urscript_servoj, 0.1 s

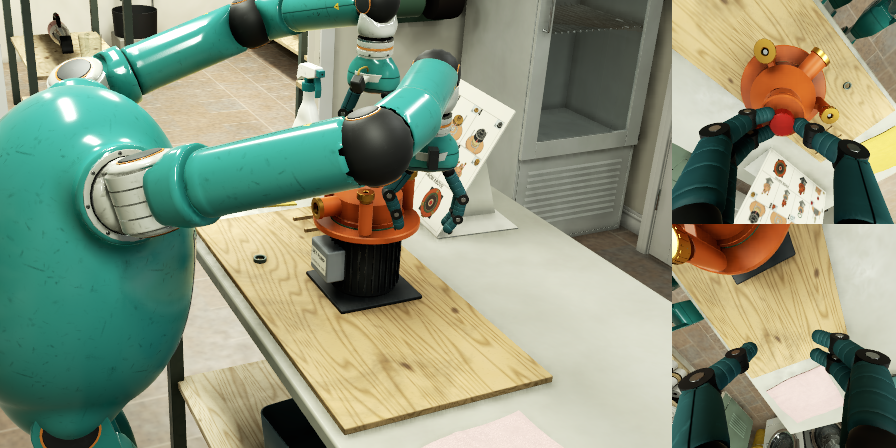R joints 112 73 -84 101 110 -91 72, 461 -234 225, 0 -1 -100, 93 -36 0, 59, tips 0 -39 145, 12 38 147, -12 37 147. L joints 118 28 -67 70 -74 104 -159, 459 -44 293, 0 0 -100, -64 77 0, 19, tips 0 18 144, 12 -18 146, -12 -17 146. Torso joints 473. Base. Camera -228 -1359 813, 39 82 -42, 91 -42 4
servoj([1.9572, 1.2659, -1.4696, 1.7541, 1.9270, -1.5908, 1.2620]) # right
rq_move(135) # right
set_thumb([0.000, -0.039, 0.145]) # right
set_index([0.012, 0.038, 0.147]) # right
set_middle([-0.012, 0.037, 0.147]) # right
servoj([2.0668, 0.4895, -1.1651, 1.2281, -1.2968, 1.8229, -2.7766]) # left
rq_move(217) # left
set_thumb([0.000, 0.018, 0.144]) # left
set_index([0.012, -0.018, 0.146]) # left
set_middle([-0.012, -0.017, 0.146]) # left
set_torso([0.473])
set_base([0.000, 0.000, 0.0000])

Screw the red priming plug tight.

rq_move(134) # right
set_thumb([0.000, -0.038, 0.145]) # right
set_index([0.012, 0.039, 0.146]) # right
set_middle([-0.012, 0.038, 0.147]) # right
servoj([2.0679, 0.4914, -1.1693, 1.2316, -1.2944, 1.8190, -2.7204]) # left
rq_move(210) # left
set_thumb([0.000, 0.021, 0.144]) # left
set_index([0.012, -0.021, 0.146]) # left
set_middle([-0.012, -0.020, 0.146]) # left
